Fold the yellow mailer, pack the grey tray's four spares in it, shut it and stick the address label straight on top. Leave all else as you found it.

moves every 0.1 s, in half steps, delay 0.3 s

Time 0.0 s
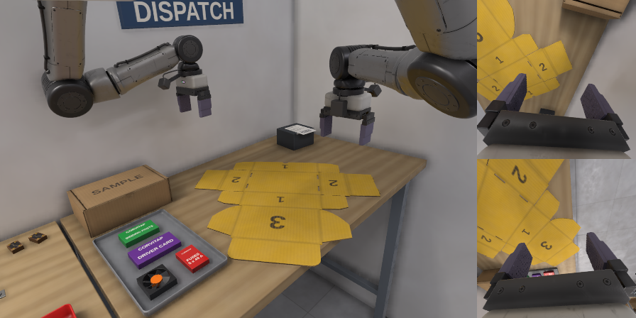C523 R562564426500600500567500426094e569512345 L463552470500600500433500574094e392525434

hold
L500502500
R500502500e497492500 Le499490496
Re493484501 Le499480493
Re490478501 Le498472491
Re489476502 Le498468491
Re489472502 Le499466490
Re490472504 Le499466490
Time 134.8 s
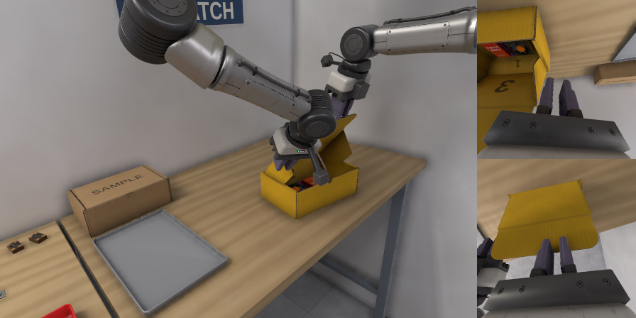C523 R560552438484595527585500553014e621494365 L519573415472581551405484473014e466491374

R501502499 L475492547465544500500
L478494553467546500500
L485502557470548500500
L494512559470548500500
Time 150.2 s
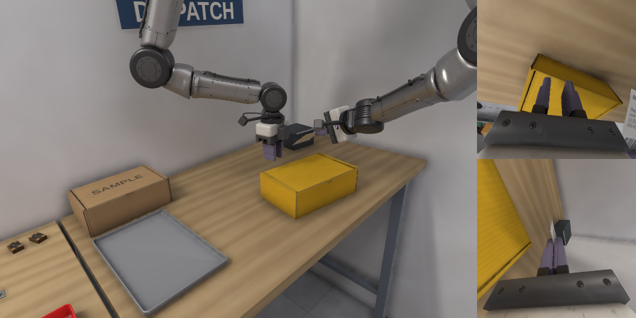C523 R556573468451542576477409536000e601503371 L520586455500600500569500573022e443514452

R479500441
R492500480
hold
hold
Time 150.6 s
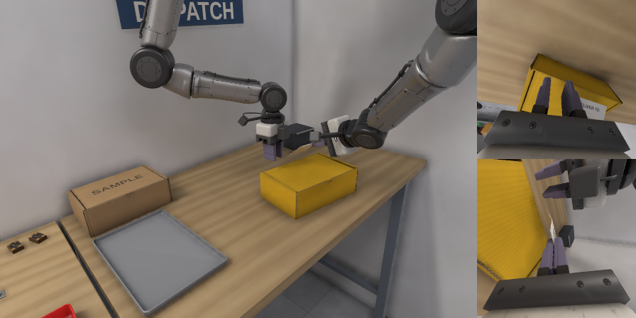C523 R549573446452542577478409536000e582491360 L520586455500600500569500573022e443514452

R500526500
R501550499500498500500 L503500500
R507554493 L524500503500508500500
R512546484 L547500504500518500500
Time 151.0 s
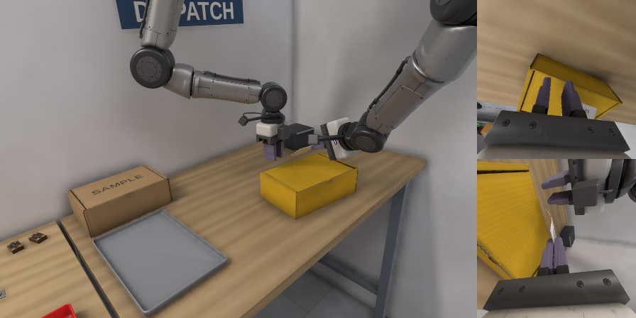C523 R548573444452542577478409536000e580489359 L520586455500600500569500573022e443514451

R514540479 L561500504500522500500
R511538485 L559500503500522500500
R508534488 L558502504500520500500
R506528492 L557508503500518500500
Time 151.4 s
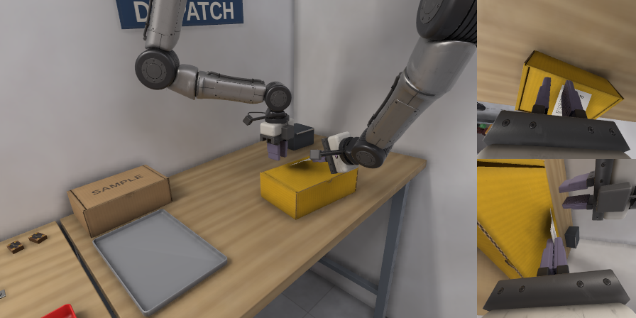C523 R549583442451542576477409535000e579494364 L525586456500600500573500568022e447516453

R503516494 L541526501500512500500
L523544495500508500500
L509542495
R500500500 L503530497
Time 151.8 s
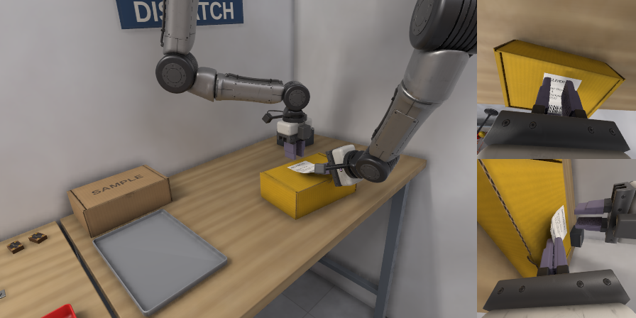C523 R551590439451542576477409535000e578498368 L537587457500600500582500557022e458519457

L499518499
L497518500
L497520500
hold
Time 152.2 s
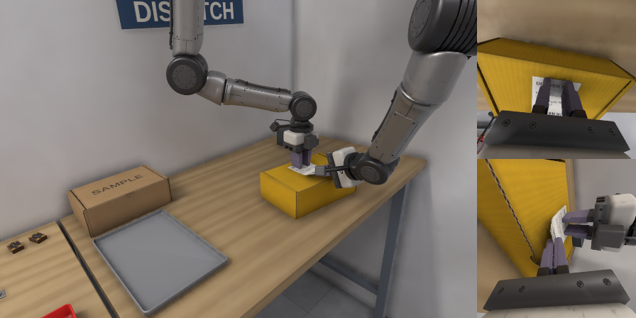C523 R551591439451542576477409536000e578498368 L540594456500600500584500554022e464520456

hold
R500498500500500500512
R500496497
R505492490
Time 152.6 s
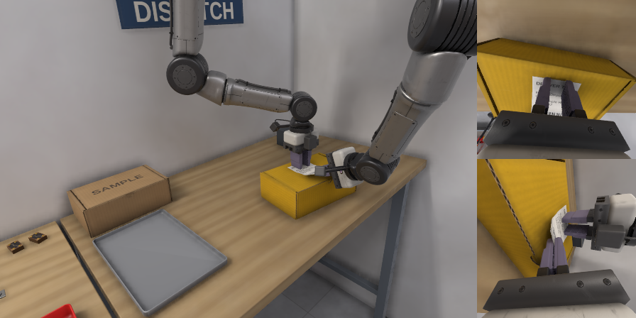C523 R551591439451542576477409536000e578498368 L540595456500600501584500554022e464521456

R511490482
R522486464
R532480452 L499516499
R542468445 L500502497
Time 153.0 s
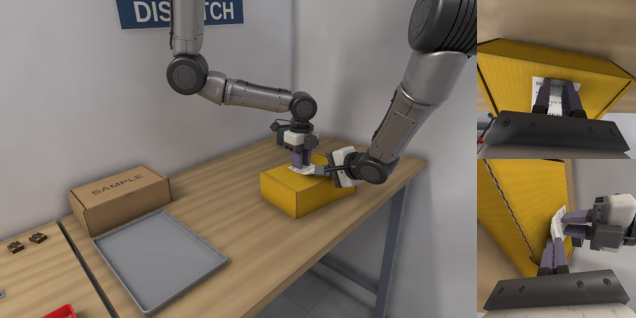C523 R551590439451542577477409535000e578497368 L540595456500600501584500554022e464521456

R555458442 L505488490
R571454465 L519486467
R584458500e549472471 L531494450
R592460521 L527510462
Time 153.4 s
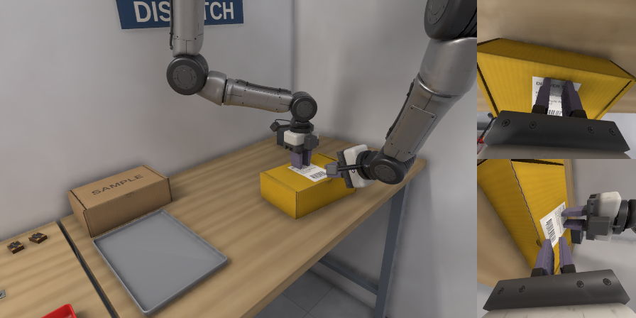C523 R557586430451542576477409536012e581492361 L540594456499600501584500554022e464521456

R592464527 L511522485
R589464533 L500524497
R585466531 L499520501
R554478518
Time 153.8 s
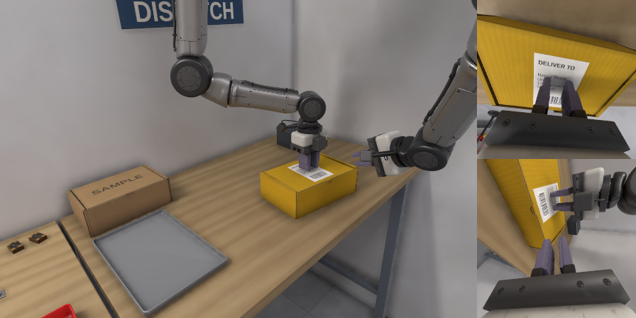C523 R574577427451543576477410536012e592485354 L545594448500600500584500554022e468522452

R520494507 L499518499
R501500501 L500502497
L505488490
L519484467
